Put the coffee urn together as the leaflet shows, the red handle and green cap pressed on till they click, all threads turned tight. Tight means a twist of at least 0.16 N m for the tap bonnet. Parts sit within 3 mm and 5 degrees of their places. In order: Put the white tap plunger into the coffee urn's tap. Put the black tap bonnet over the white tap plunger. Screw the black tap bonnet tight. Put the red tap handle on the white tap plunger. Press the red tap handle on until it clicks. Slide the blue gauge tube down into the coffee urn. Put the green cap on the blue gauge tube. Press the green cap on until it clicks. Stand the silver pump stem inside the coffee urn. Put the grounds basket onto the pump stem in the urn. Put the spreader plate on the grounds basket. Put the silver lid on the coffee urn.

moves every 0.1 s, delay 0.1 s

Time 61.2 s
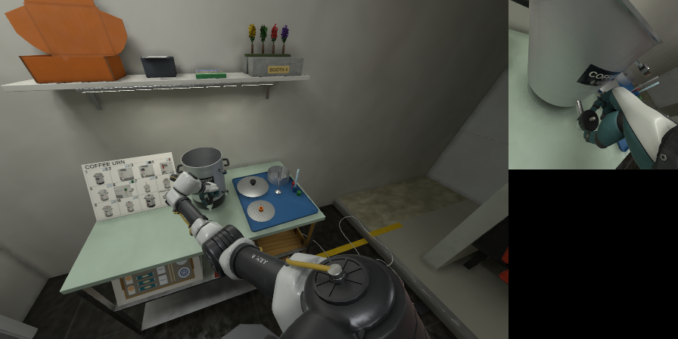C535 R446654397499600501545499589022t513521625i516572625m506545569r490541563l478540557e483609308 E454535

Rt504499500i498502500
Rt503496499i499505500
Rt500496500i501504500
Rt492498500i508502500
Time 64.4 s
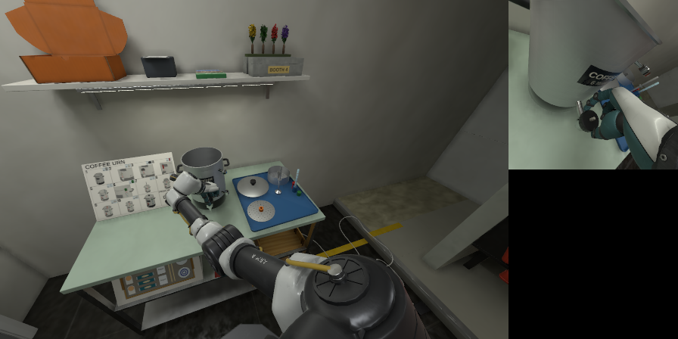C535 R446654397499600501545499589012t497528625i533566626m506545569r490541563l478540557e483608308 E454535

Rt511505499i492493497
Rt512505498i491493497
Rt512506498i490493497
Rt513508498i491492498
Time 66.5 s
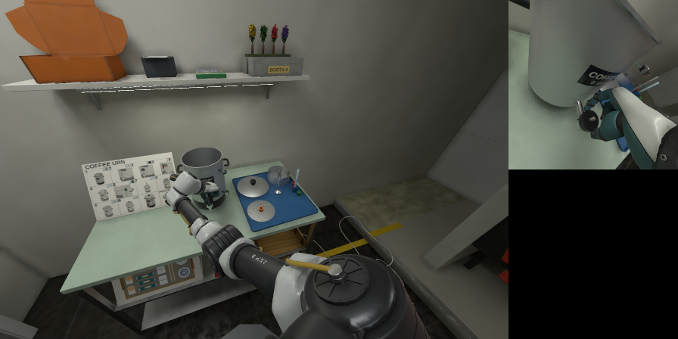C535 R446654397499600501545499589013t498528625i532567626m506545569r490541563l478540557e483608308 E454535

Rt513506498i490493497
Rt513507498i490493497
Rt513508498i491491498
Rt512510498i494490498
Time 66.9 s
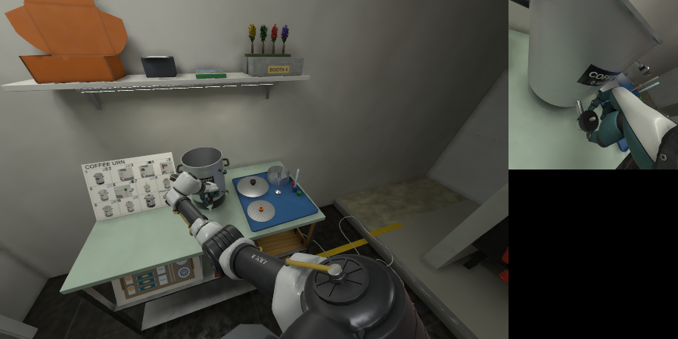C535 R446654397499600501545499589021t507522625i522571625m506545569r490541563l478540557e483608308 E454535

hold
Rt504508499i499492499
Rt502501499i499499500
Rt502496500i499504500
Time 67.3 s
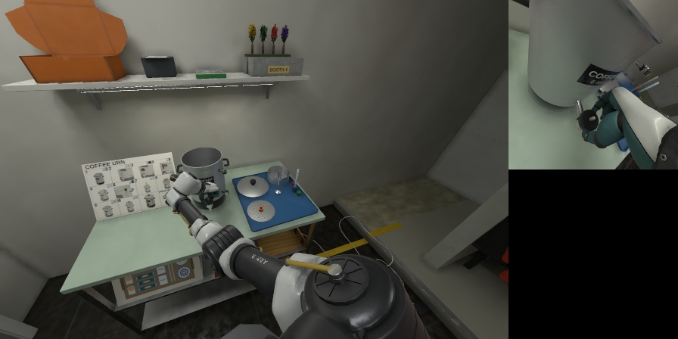C535 R446654397499600501545499589023t516521625i514573625m506545569r490541563l478540557e483609308 E454535

hold
Rt501497500
Rt499499500i500501500
Rt498499500i501501500
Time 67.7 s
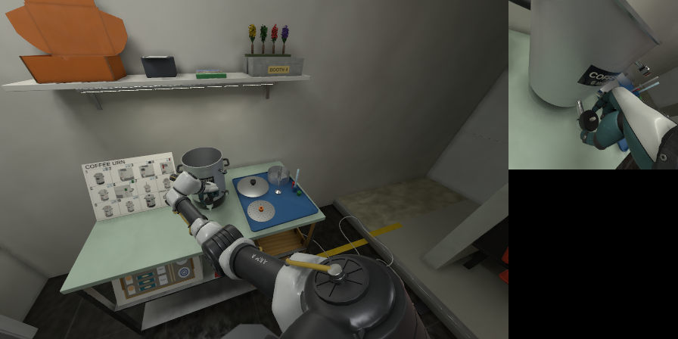C535 R446654397499600501545499589029t517517625i514577626m506545569r490541563l478540557e483608308 E454535

Rt501500500i501500500
Rt499500500m500499502r500500501
Ri501500500m500499505r500499503l501499503
hold
R500499498t499501500
R500501499499500499500
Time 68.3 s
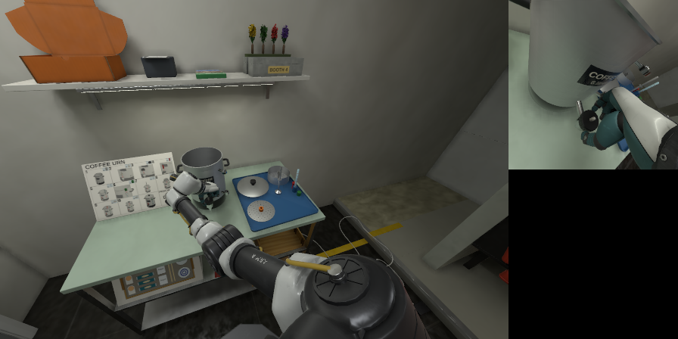C535 R446654397499600501545499589029t515516625i515577626m506543574r490540565l479539559e483608308 E454535

R499502499
hold
hold
hold
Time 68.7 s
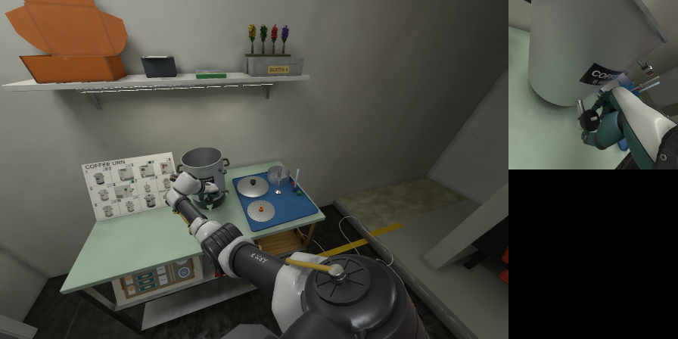C535 R446655397500600500545500589028t515517625i515577626m506544574r490540566l479539559e482607309 E454535

Rt500504500i500496500
Rt500505500i500495500
Rt500505500i500495500
Rt500501500i500498500
Rt500506499i500494499m500500499r500500499l500500499
Rt501509498i501491498m500500497r500500497l500500497
Rl501500497
Rt501510498i501490498m500500497r500500497
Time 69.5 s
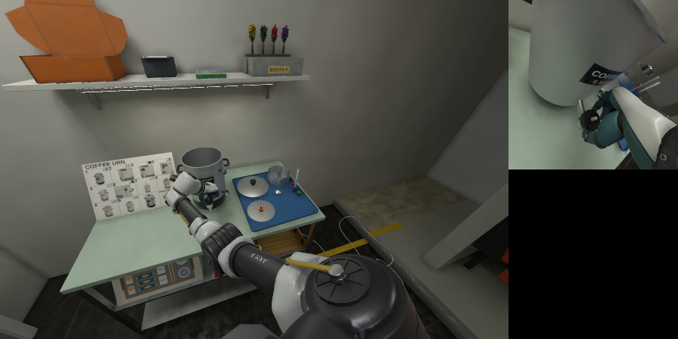C535 R446655397500600500545500589022t515521624i515573625m506544572r490540564l479539557e482607309 E454535

Rm500500497r500500497l501501498
Rm500500497l500500498
Rm500500497r500500497l500500498
Rm500500497l500500498
Rm500500497r500501497l500501498
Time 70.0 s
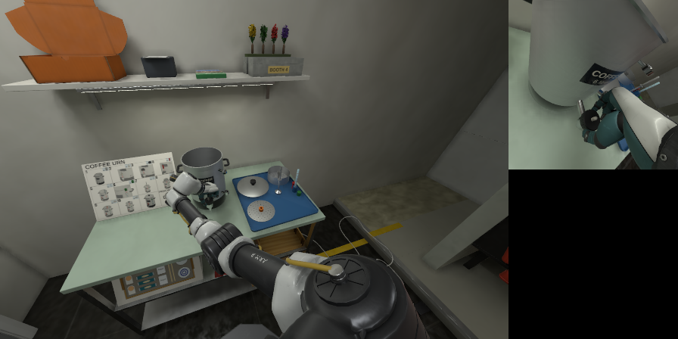C535 R446655397500600500545500589022t515521624i515573625m506544568r490540560l479540555e482607309 E454535

hold
Rm500500497r500501498l500501498
hold
hold
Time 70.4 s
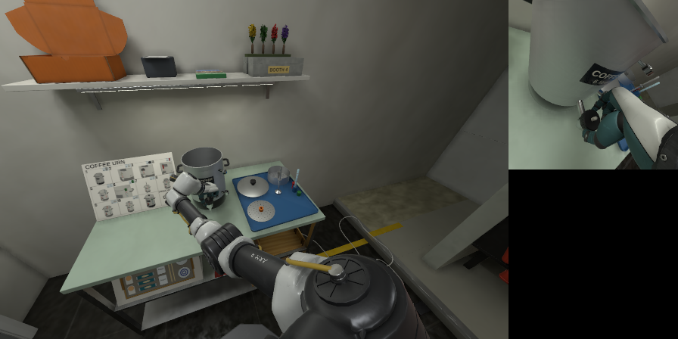C535 R446655397500600500545500589022t515521624i515573625m507544565r490541558l478541552e482607309 E454535

Rt501506499i501494499m500500502r500500501l500500501
Rt500497500i500503500m500500503r500499502l500499502
Rt499495500i501505500m500500504r500499503l500499503
Rt493497500i507503500r500500503
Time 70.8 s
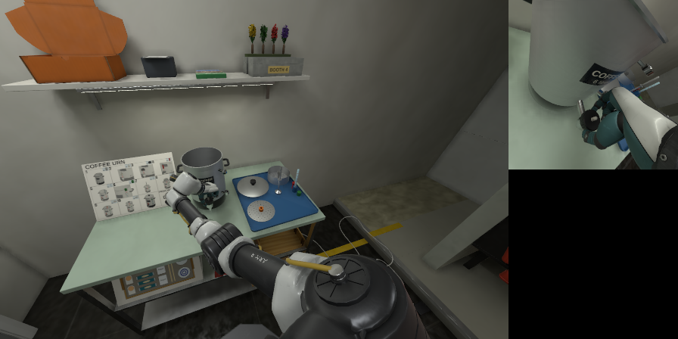C535 R446655397500600500545500589025t515519624i515575625m507544566r490541558l478540553e482607309 E454535

Rt486502500i514498500m500500502l501500502
Rt482507500i517493500m500500502r500500502
Rt486509500i513491500
Rt495509500i505492500m500500502l500500501
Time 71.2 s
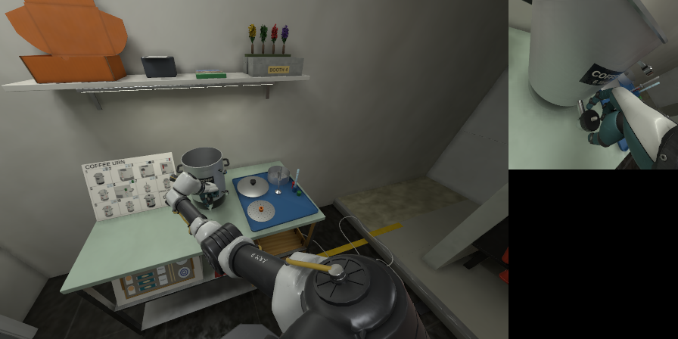C535 R446655397500600500545500589022t498521625i532572625m506544569r490541561l479540555e482607309 E454535

Rt503511500i497491499r500500501
Rt508511500i494489498l500500501
Rt509507500i495492498r500500501
Ri494493498
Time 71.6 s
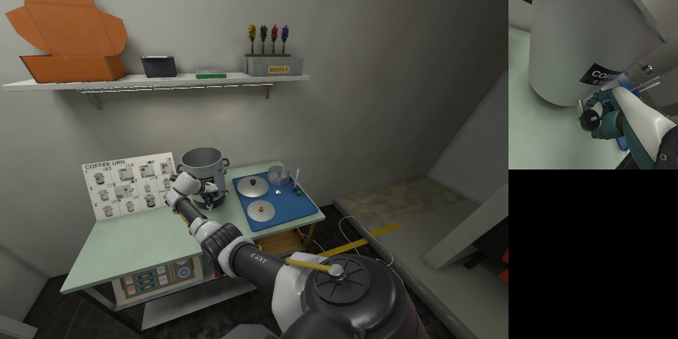C535 R446655397500600500545500589011t496529625i534565625m506544570r490540562l478540556e482607309 E454535

Rt510505500i493494498m500500501
Rt511505499i492495498
Rt513505499i491495498r500500501
Rt513506499i490494498l500500501
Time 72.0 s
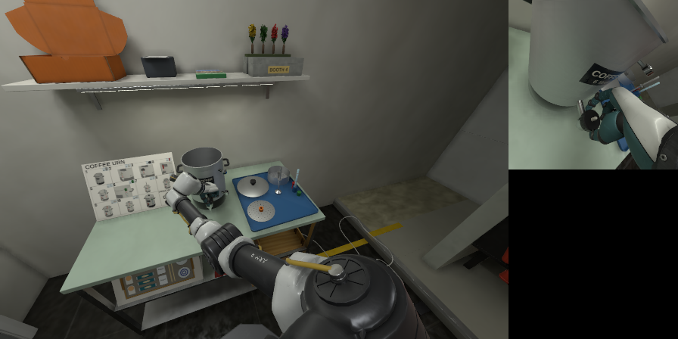C535 R446655397500600500545500589016t501525625i529569626m506544571r490540563l478540556e482607309 E454535

Rt513507498i490493498
Rt512509498i492491498
Rt510511498
Rt505500500i497501500
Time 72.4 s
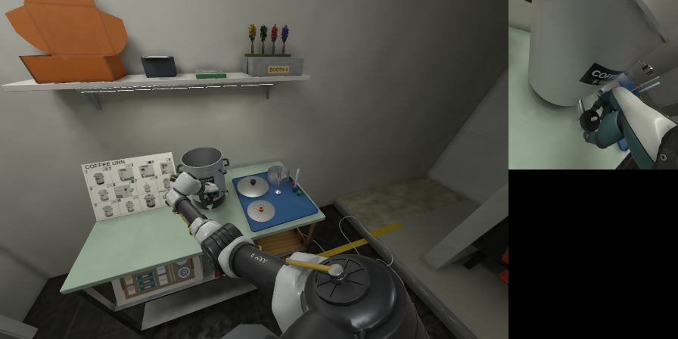C535 R446655397500600500545500589022t512520625i517572625m506544571r490540564l478540557e482607309 E454535

R500497499t503497500i498504500
Rt502496500i499505500
Rt497497500i503503500
Rt488500500i512500500
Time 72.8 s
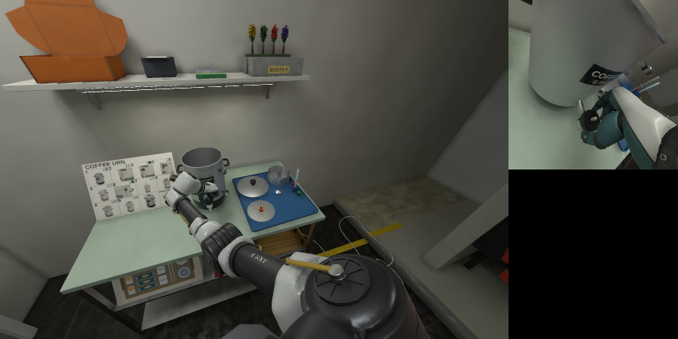C535 R446655397500600500545500589028t516517625i514577626m507544571r490540564l478540557e482607309 E454535

Rt481505500i518495500
Rt482509499i518491500
Rt490510499i509491499
Rt500511500i500490499
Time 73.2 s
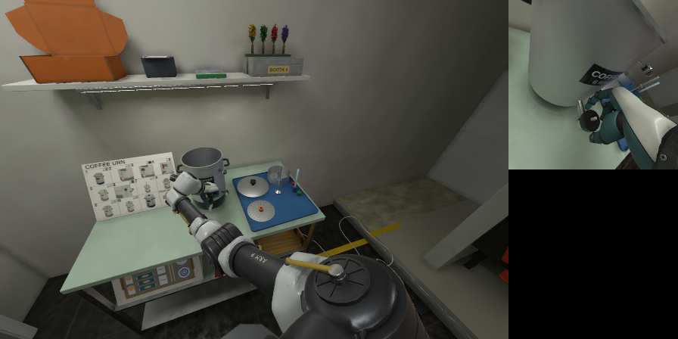C535 R446655397500600500545500589020t496522625i535570626m507544571r490540564l478540557e482607309 E454535

Rt506511500i494489498
Rt507510500i494490498
Rt509506500i495493498
Rt510505500i494494498
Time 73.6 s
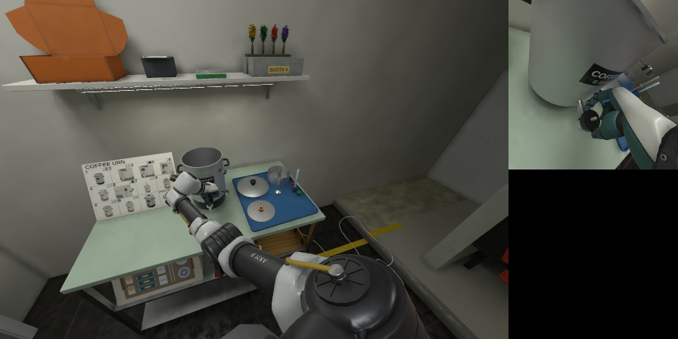C535 R446655397500600500545500589010t496529624i533565625m507544571r490540564l478540557e482607309 E454535

Rt511505499i492495498
Rt512505499i491495498
Rt513506499i491494498
Rt513507498i491494498
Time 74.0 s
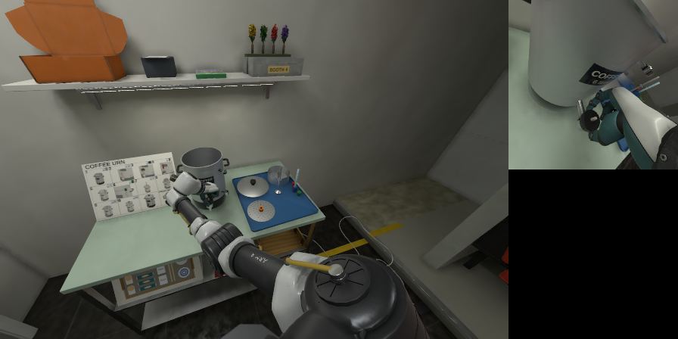C535 R446655397500600500545500589018t503524625i526569625m507544571r490540564l478540557e482607309 E454535

Rt513509498i492493498
Rt511510498i493492498
Rt509511498
Rt504498499i498503500
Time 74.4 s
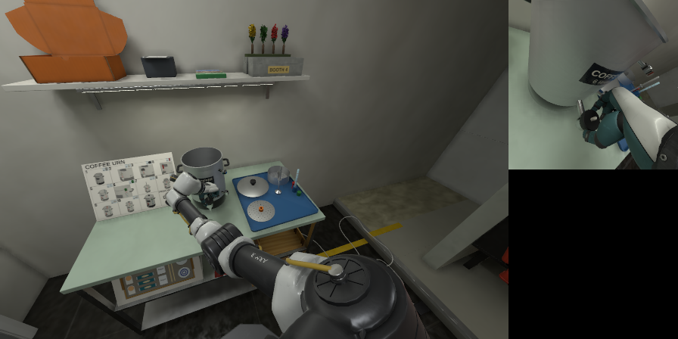C535 R446655397500600500545500589022t513521625i516572625m507544571r490540564l478540557e482607309 E454535

Rt502496499i499506500
Rt499496500i501505500
Rt491499500i508502500
Rt483503500i516497500
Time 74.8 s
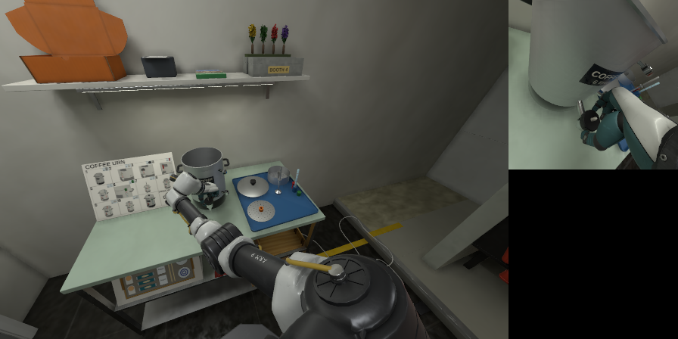C535 R446655397500600500545500589029t516517624i515577625m507544571r490540564l478540557e482607309 E454535

Rt480508500i519492500
Rt486509500i513491500
Rt496510500i504491500
Rt505511500i496490499
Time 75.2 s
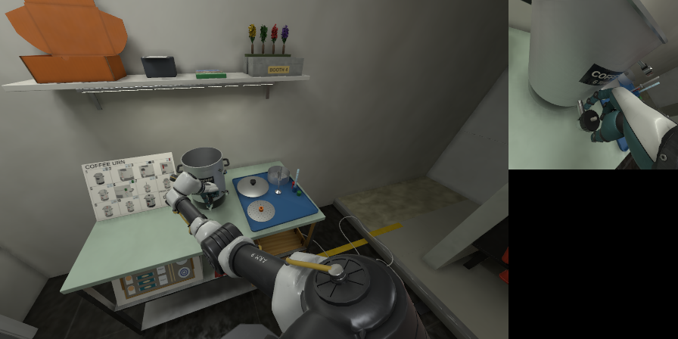C535 R446655397500600500545500589017t494524624i535569625m507544571r490540564l478540557e482607309 E454535

Rt508511500i493489498
Rt509507500i494492498
Rt509505500i494493498
Rt510505500i493494498
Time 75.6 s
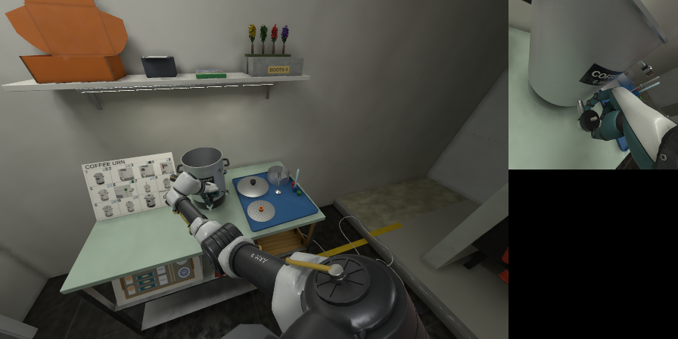C535 R446655397500600500545500589012t497528625i532566625m507544571r490540564l478540557e482607309 E454535

Rt511505499i492494498
Rt512506499i491494498
Rt513507498i491494497
Rt513508498i491493498
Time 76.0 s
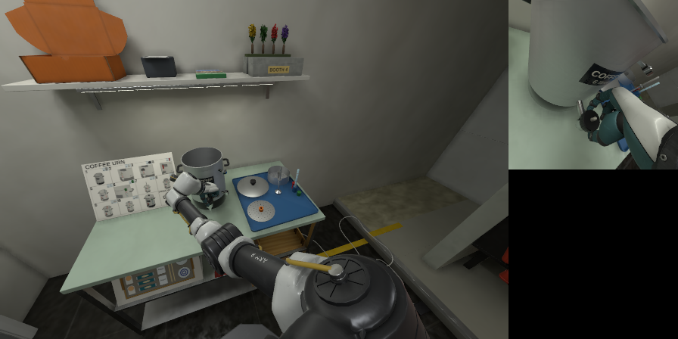C535 R446655397500600500545500589019t504523625i524570626m507544571r490540564l478540557e482607309 E454535

Rt512509498i492492498
Rt510510498
Rt505499500i497501500
Rt503496499i499505500
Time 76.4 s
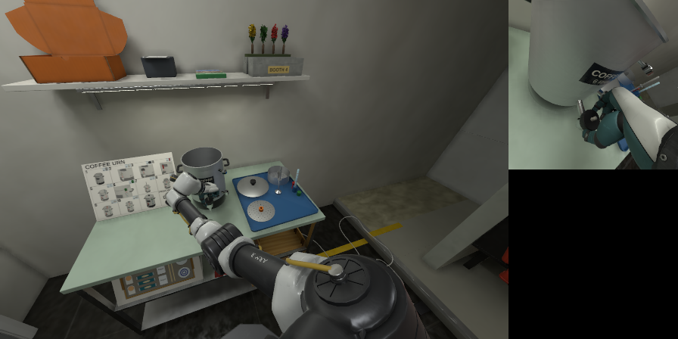C535 R446655397500600500545500589022t515521625i514572625m507544571r490540564l478540557e482607309 E454535

Rt501496500
Rt495498500i505503500
Rt486501500i514499500
Rt480506500i519494500
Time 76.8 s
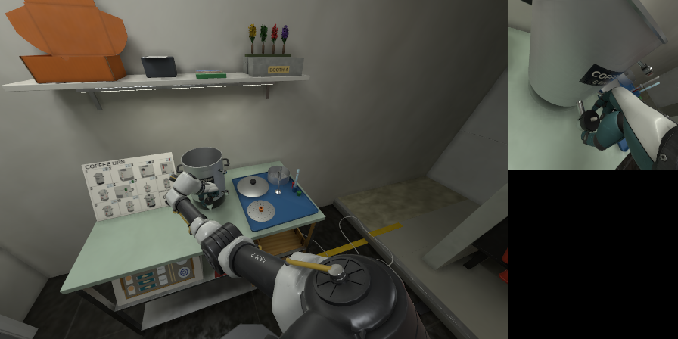C535 R446655397500600500545500589029t515517624i515577625m507544571r490540564l478540557e482607309 E454535

Rt482509500i516492500
Rt492510500i507491500
Rt502511500i499490499
Rt508512500i494489498
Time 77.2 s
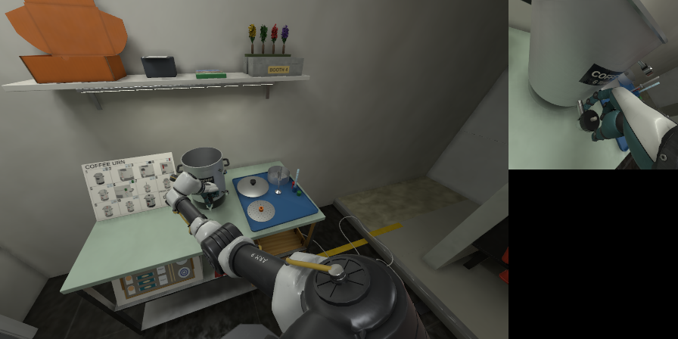C535 R446655397500600500545500589014t494526624i535567625m507544571r490540564l478540557e482607309 E454535

Rt509508500i494492498
Rt509506500
Rt510505500i494493498
Rt511505500i492494498
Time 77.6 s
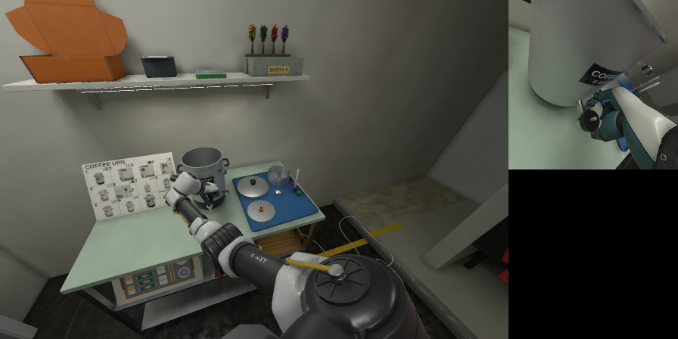C535 R446655397500600500545500589012t497528624i533566625m507544571r490540564l478540557e482607309 E454535

Rt513505499i491495498
Rt513506499i490494498
Rt514507498i491493498
Rt513509498i492492498
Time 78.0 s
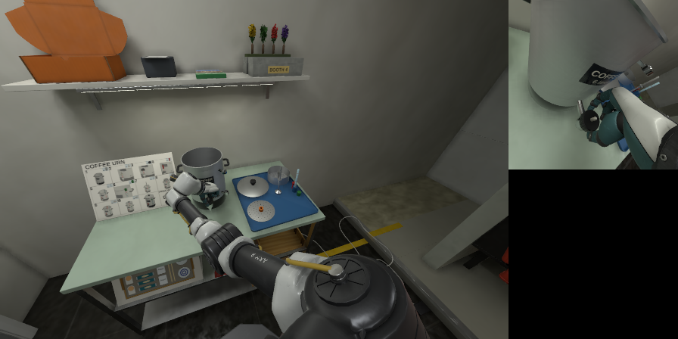C535 R446655397500600500545500589020t506522625i523571626m507544571r490540564l478540557e482607309 E454535

Rt511510498i494491498
Rt506500500i496501500
Rt503498499i498503500
Rt502496499i499505500
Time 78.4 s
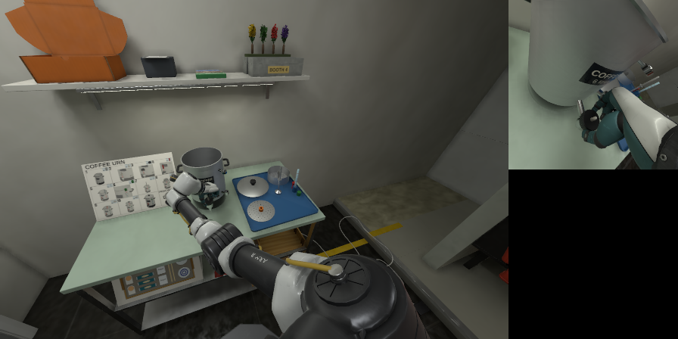C535 R446655397500600500545500589024t516520625i514573625m507544571r490540564l478540557e482607309 E454535

Rt498497500i502504500
Rt489499500i510501500
Rt482504500i517496500
Rt480509500i518492500
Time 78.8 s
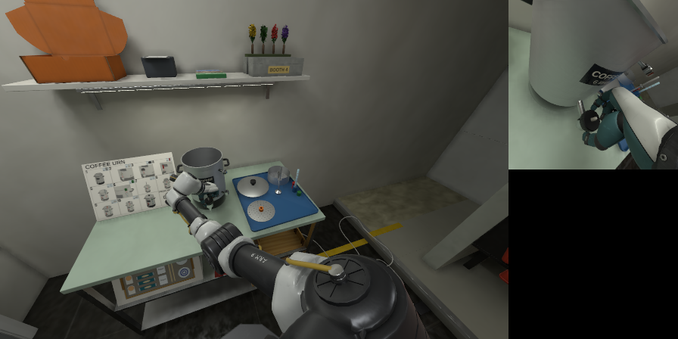C535 R446655397500600500545500589029t512516624i518577626m507544571r490540564l478540557e482607309 E454535

Rt488510500i511491500
Rt498510500i502490499
Rt506511500i495489498
Rt508511500i494490498
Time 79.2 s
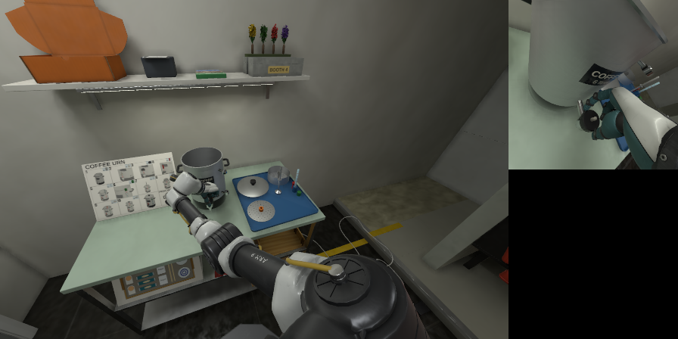C535 R446655397500600500545500589012t495528625i534566625m507544571r490540564l478540557e482607309 E454535

Rt509506500i495493498
Rt509505500i494493498
Rt511505500i493494498
Rt512505499i491495498
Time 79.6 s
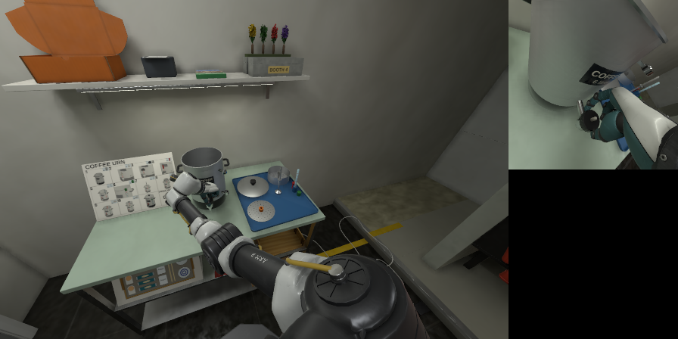C535 R446655397500600500545500589013t498527624i532566625m507544571r490540564l478540557e482607309 E454535

Rt513506499i490495498
Rt514507498i490494498
Rt514508498i492492498
Rt512510498i494491498
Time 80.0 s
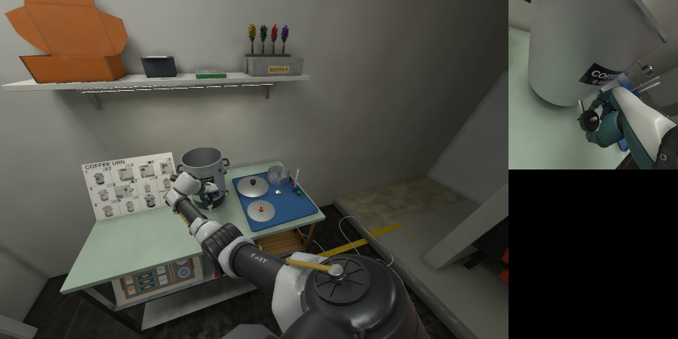C535 R446655397500600500545500589021t508521625i520571625m507544571r490540564l478540557e482607309 E454535

Rt509511498
Rt504499500i497502500
Rt503496499i498505500
Rt501496500i500505500
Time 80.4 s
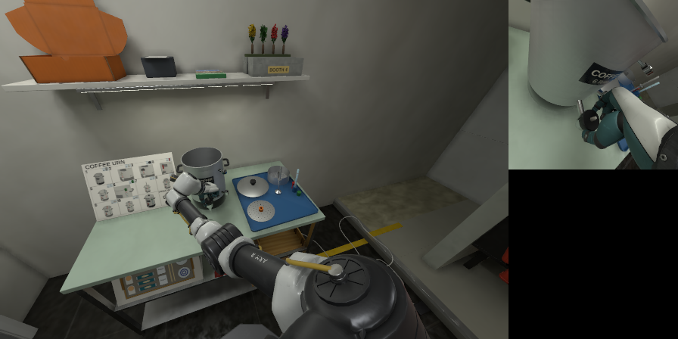C535 R446655397500600500545500589024t515519625i514573625m507544571r490540564l478540557e482607309 E454535

Rt494498500i507503500
Rt485502500i515498500
Rt480508500i519493500
Rt484510500i514491500
